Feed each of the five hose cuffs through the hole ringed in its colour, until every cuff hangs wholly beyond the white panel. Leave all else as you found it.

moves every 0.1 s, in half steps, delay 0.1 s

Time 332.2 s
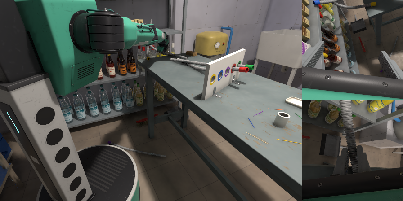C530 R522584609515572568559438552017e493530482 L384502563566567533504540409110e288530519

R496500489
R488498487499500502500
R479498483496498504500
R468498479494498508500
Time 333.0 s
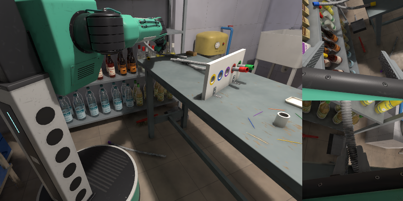C530 R515584605511575565561444556017e504523478 L384502563566567533504540409110e288530519

R491500491
R496496494
hold
hold
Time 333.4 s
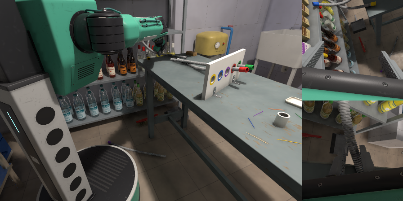C530 R513584604510577564562445556028e505521478 L384502563566567533504540409110e288530519

hold
hold
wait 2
R499496493
hold
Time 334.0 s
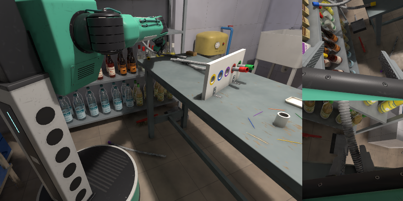C530 R513584604510577564562445556028e505521478 L384502563566567533504540409110e288530519

hold
R500498496
R499500497500498500500
R500506504500494496500
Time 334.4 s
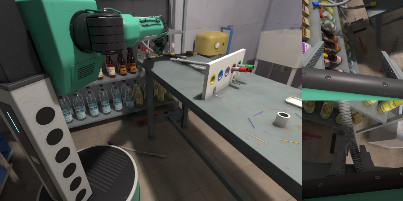C530 R513584604509577564562445557028e506521478 L384502563566567533504540409110e288530519

R503512508499492493500
R500510504498494495500
hold
R501496494
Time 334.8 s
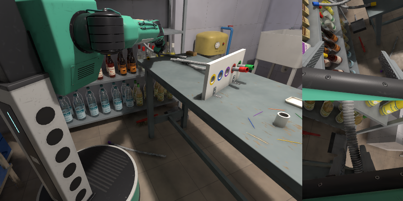C530 R513586606509577563557444560028e500525480 L384502563566567533504540409110e288530519

R502496492503500499472
R501496494
R500496496500500500500
hold
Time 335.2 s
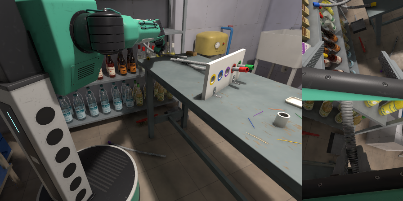C530 R514586606510576564557443559018e501525479 L384502563566567533504540409110e288530519

hold
hold
hold
R499488493e492494503 L502488496e504492502
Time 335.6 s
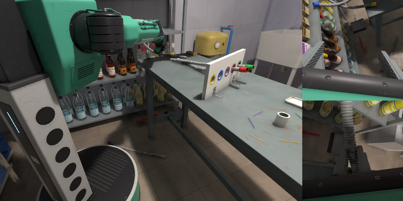C530 R514586606510577563557443560018e500525480 L384502563566567533504540409110e288530519

R499472493e492478503 L502472496e504476502
R501454494e492464503 L500456496e502460501
R499446493e494460504 L500446496e504456504
R498440495e495456502 L501442498e508454506
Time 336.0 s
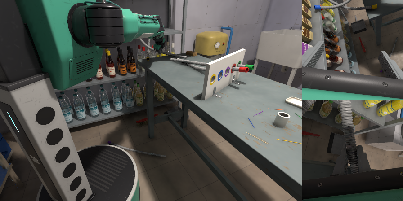C530 R514580606509577564557444560018e500520480 L384495563566567533504541409110e288525519

R498446495e494458504 L501446498e506456505
R501458494e492468503 L502458496e504464502
R501470494e487478504 L500472496e497468496
Re485492504 L502486496e496482496
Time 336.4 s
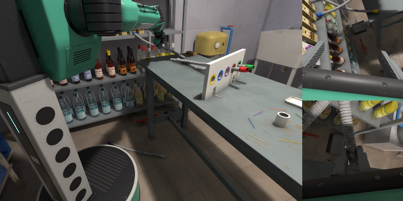C530 R513570606509577564557444560018e501510479 L384486563566567533504540409110e289516520

hold
hold
hold
hold
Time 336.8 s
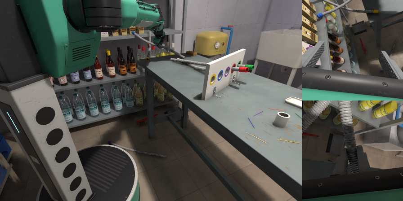C530 R514569606509577563557444560018e500508480 L384484563566567533504540409110e288513519

hold
hold
hold
hold
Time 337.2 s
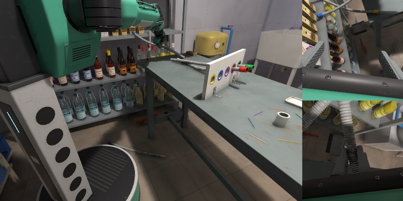C530 R514569606509577564557444560018e500508480 L384484563566567533504540409110e288513519

hold
hold
hold
hold
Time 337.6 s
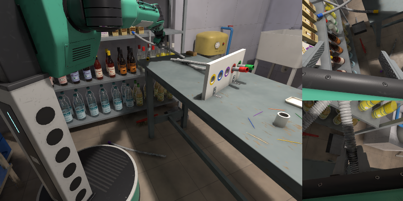C530 R514569606509577564557444560018e500508480 L384484563566567533504540409110e288513519

hold
hold
hold
hold
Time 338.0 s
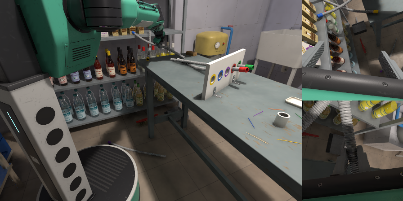C530 R514569606509577564557444560018e500508480 L384484563566567533504540409110e288513519

hold
hold
hold
hold
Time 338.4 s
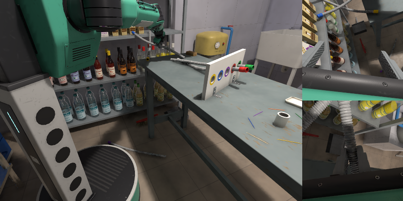C530 R514569606509577564557444560018e500508480 L384484563566567533504540409110e288513519

hold
R503480490501500503500
R507460486504500506500
R513436479506502510500
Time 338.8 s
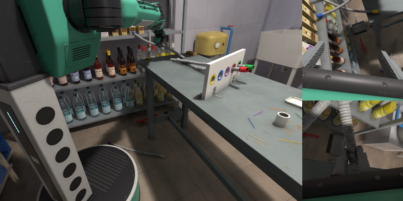C530 R514566606509576564558444559018e502507479 L384484563566567533504540409110e288513519

R514422476507502513500
R514412476506502514500
R511410479506502514500
R508410479506500514500
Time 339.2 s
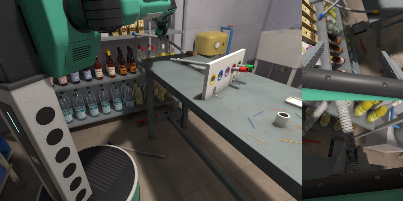C530 R517550602503574567564447556018e515495473 L384484563566567533504540409110e288513519

R505410480504496513500
R500410482502494510500
R496410482502494510500
R491412478501494512500
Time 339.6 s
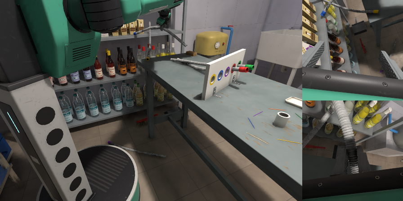C530 R517531599495572569567451556018e522486467 L384484563566567533504540409110e288513519

R493420470499492511500
R492440458496480504500
R491466446493468501500
R490490435489458499500
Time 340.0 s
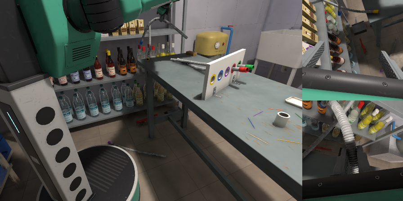C530 R516517593486572567564455562018e527479462 L384484563566567533504540409110e288513519

R491504428486454497500
R490512423486452497500
R490516419486452497500
R492518418486452497500
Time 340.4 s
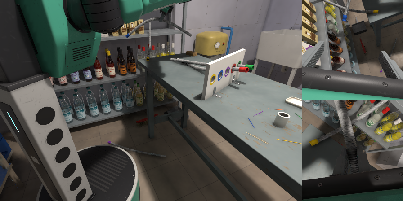C530 R514517576466579551536461585018e534481455 L384484563566567533504540409110e288513519

R492518418487452495500
R492518418485452495500
R494516419485452495500
R495516421486452497500
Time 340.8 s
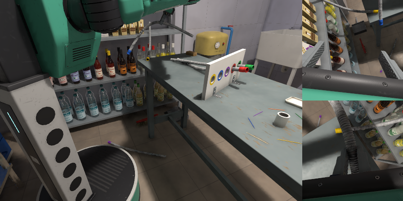C530 R512521559455584528502469595018e539483450 L384484563566567533504540409110e288513519

R498516425486452497500
R499516428485452495500
R501518431485452495500
R504518435485452495500
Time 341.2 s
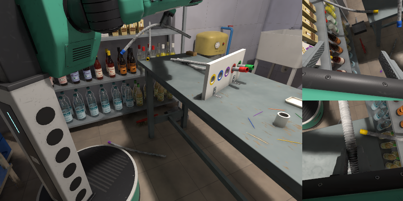C530 R512524544452588503467479592018e541484448 L384484563566567533504540409110e288513519

R507518438485452495500e489500512
R508516444487452491500e487496516
R510514449490452488500e489494512
R511516452491452487500
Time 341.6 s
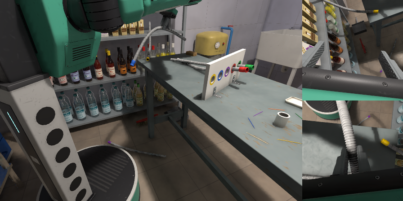C530 R513528532460589479436490576018e540484449 L384484563566567533504540409110e288513519

R514514455491454487500
R517514462491454487500e487490512
R517514466491452487500e483474512
R518514469491454487500e480462512
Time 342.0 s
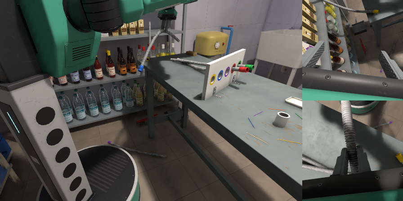C530 R517531523480591463413501549018e539482450 L384484563566567533504541409110e288513518

R519512471493454487500e478456512
R522514475493454487500e478464512
R520514479491454487500e481478511
R519516480491452487500e488492510
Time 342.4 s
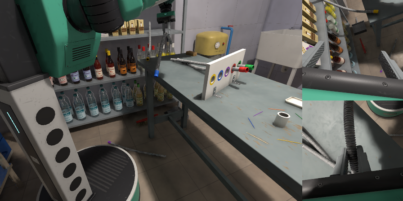C530 R521535518503589454402512516018e535473451 L384484563566567533504541409110e288513519

R521518481493452487500e494498508
R520520483493454487500e495498506
R519526485493456487500e496500504
R519552485500466496500e509514496
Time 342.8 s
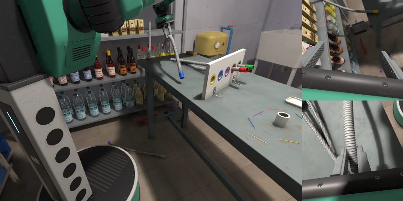C530 R525540515528585455404522481018e534471452 L384484563566567533504540409110e288513519

R520582483507476504500
R520600488512482506500
R516604495512484506500e527560487
R511598496512486508500
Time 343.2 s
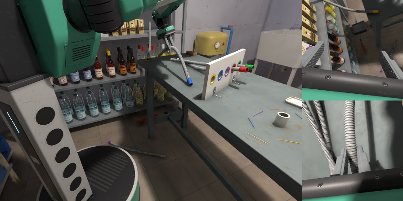C530 R529558513535587465409522465018e538476449 L384484563566567533504540409110e288513519

R508590497512488508500
R505578498512492506500
R503568499515498505500
R503554499513500505500
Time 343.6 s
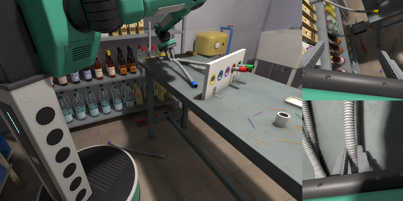C530 R530577513532591475411521460018e543487447 L384484563566567533504540409110e288513519

R503542499511500505500
R501522498
hold
R499498497
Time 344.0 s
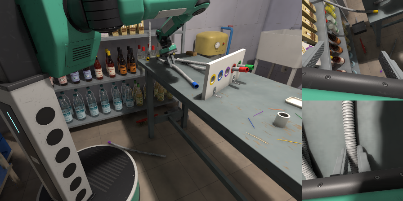C530 R531584513530594481410521461018e545492445 L384484563566567533504540409110e288513519

hold
hold
hold
R500498500
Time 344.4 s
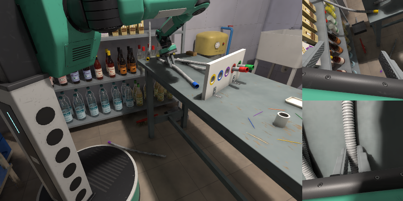C530 R531584513530594481410521461018e545492445 L384484563566567533504540409110e288513519

R500500500
hold
R501498498
hold
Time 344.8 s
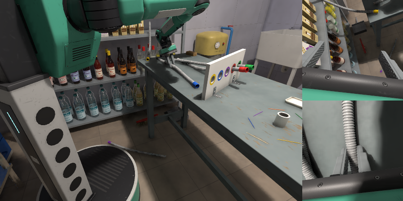C530 R531585514530594481410520461018e544493445 L384484563566567533504540409110e288513519

R501498498
hold
hold
hold
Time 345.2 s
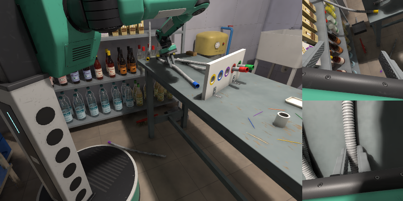C530 R531585514530594481410521461018e544493445 L384484563566567533504540409110e288513519

hold
hold
R501498498500500500516
hold
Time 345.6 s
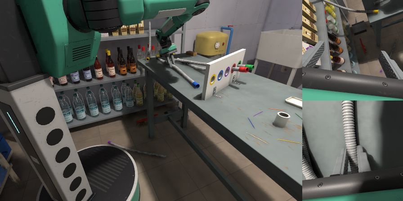C530 R531585514530594481410521461023e544493445 L384484563566567533504540409110e288513519

hold
R500490496
R500474491
R503458477
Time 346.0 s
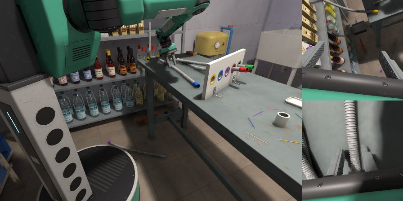C530 R531584514530594481410520461034e544492445 L384484563566567533504540409110e288513519

R507446454497504501503
R515446431493506501500
R521456414491508500500e530472441
R525466403490510502500e530478437
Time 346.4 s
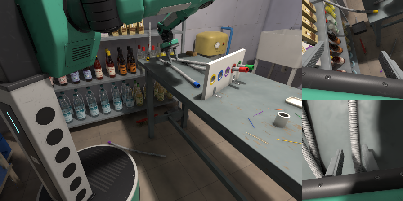C530 R533573502529593477409519463037e549486437 L384484563566567533504540409110e288513519

R525468401487510503503e529480429
R525468401487510503500
R524468400488510501500
R523468402488510501500
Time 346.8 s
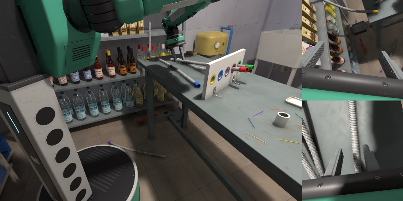C530 R538566482526591468406515468040e556482420 L384484563566567533504540409110e288513519

R522470408488510501500
R520474425490508502500
R515482445493506501503
R507488468
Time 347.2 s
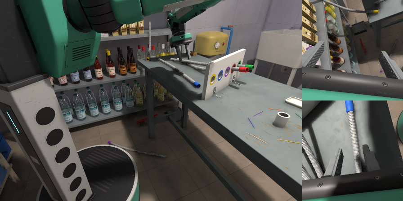C530 R543560464523589461404513473040e560481404 L384484563566567533504541409110e288513519

hold
hold
hold
hold
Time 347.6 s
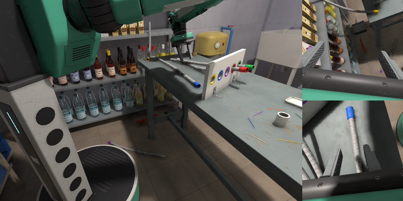C530 R544559462523589460404513474043e561481400 L384484563566567533504540409110e288513519

R499502497
R500516500
R503536504e497506523
R504564506
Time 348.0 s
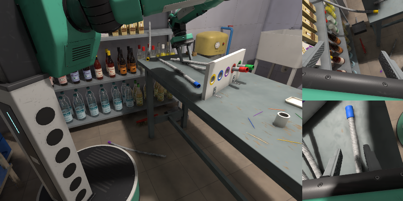C530 R544561462523589460404513474043e561481401 L384484563566567533504541409110e288513519

R505582503
R510582489e505552507
R514568478e506550492
R514552473
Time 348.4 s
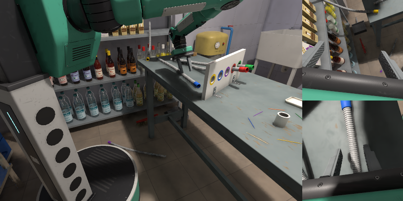C530 R545579462523588459404512474043e561488405 L384484563566568533504540409110e288513519

R510536480500498500500
R504518488
hold
R499502497
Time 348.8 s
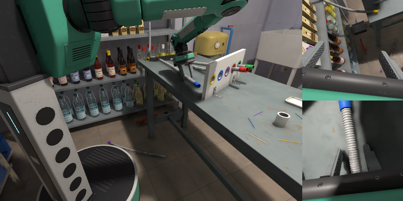C530 R547585459523588459404512473043e562493403 L384484563566567533504541409110e288513519

R499502497500500500460
R499502497500500500460
R499502497500500500460
R501500498500500500479
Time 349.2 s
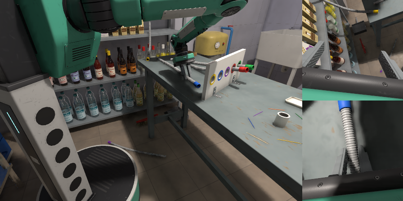C530 R547585459523588459404512473018e562493403 L384484563566567533504540409110e288513519

hold
hold
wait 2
R501484498
R501466498500498500500
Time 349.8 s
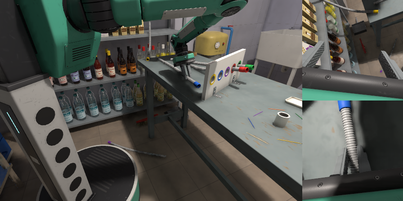C530 R547585459522588459404512473018e562493403 L384484563566567533504540409110e288513519

R503442495501494503500
R510426489498490504500
R522426478497482505500
R531440469495478506500
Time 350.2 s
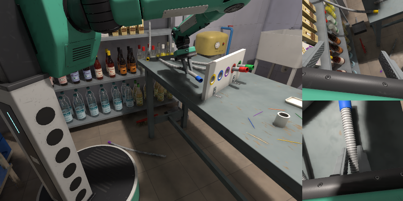C530 R548575458523589460405511469018e562489397 L384484563566567533504540409110e288513519

R531458469495480506500
R524472479496486504500
R513484488499492502500
hold
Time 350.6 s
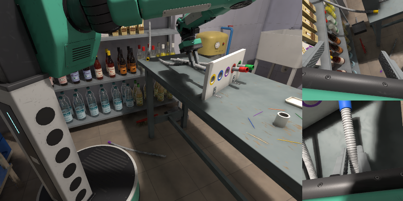C530 R555565452525589461410505456018e562488387 L384484563566567533504541409110e288513519

hold
hold
hold
hold
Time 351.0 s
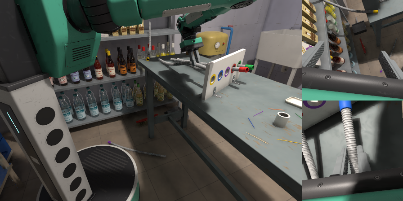C530 R555564452525589461411505455018e562488386 L384484563566568533504540409110e288513519

hold
hold
hold
hold
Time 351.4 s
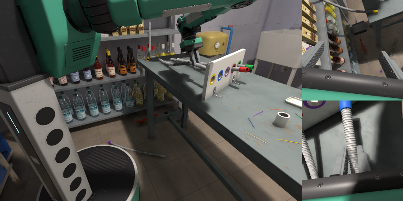C530 R555564452525589461411505455018e562488386 L384484563566567533504541409110e288513519

hold
hold
hold
hold
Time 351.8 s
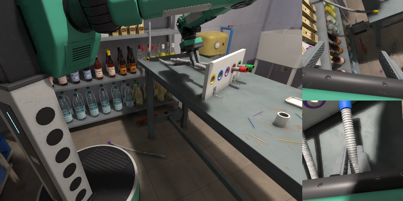C530 R555564452525589461411505455018e562488386 L384484563566568533504541409110e288513519

hold
hold
hold
hold
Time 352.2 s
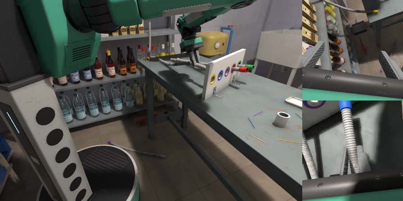C530 R555564452525589461411505455018e562488386 L384484563566568533504540409110e288513519

hold
hold
hold
R505506489
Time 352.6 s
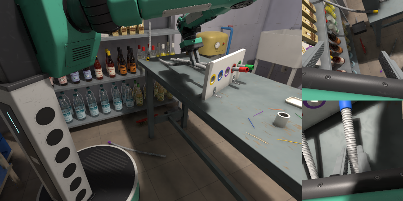C530 R555564452525589461411505455018e562488386 L384484563566568533504540409110e288513519

R511512479498500499500e500500491
R515514470
R518510469498498499500
R516508468
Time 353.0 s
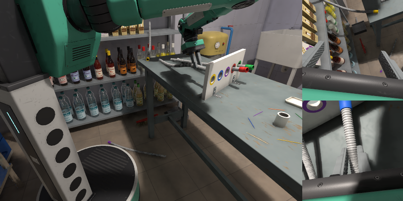C530 R557566448525588460411505455018e562488383 L384484563566568533504540409110e288513519

R514502467
R519498458
R525498446
R529498438
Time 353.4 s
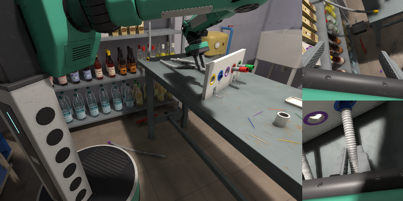C530 R561568442526588460411505454018e562490375 L384484563566568533504540409110e288513519

R529500438
R524500447
R518500460500500500518
R509498478
